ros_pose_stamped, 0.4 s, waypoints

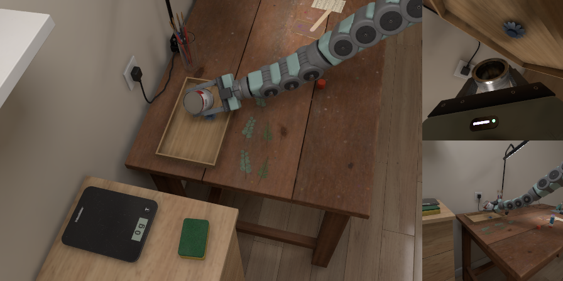R 874 127 858, 92 30 -27, -40 67 -62, 70. Camera 482 854 1898, 24 -48 -84, -95 -28 -11
pose: {position: {x: 0.8744, y: 0.1267, z: 0.8579}, orientation: {x: -0.387, y: 0.697, z: -0.114, w: 0.593}}
gripper: {position: 0.0700}

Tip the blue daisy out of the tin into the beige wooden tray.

pose: {position: {x: 0.8748, y: 0.1274, z: 0.8579}, orientation: {x: -0.526, y: 0.596, z: -0.240, w: 0.557}}
gripper: {position: 0.0580}
